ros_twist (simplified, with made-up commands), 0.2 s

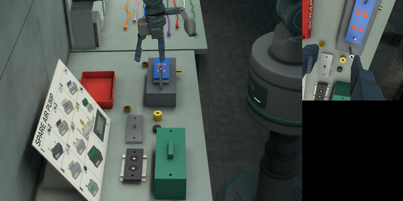R 513 -72 208, -8 4 -100, -94 32 9, 68. Camera 965 1348 1146, -22 -77 -60, -95 30 -2

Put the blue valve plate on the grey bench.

twist: {linear: {x: -0.168, y: -0.203, z: -0.096}, angular: {x: 0.00, y: -0.02, z: -0.03}}
gripper: {position: 0.068}
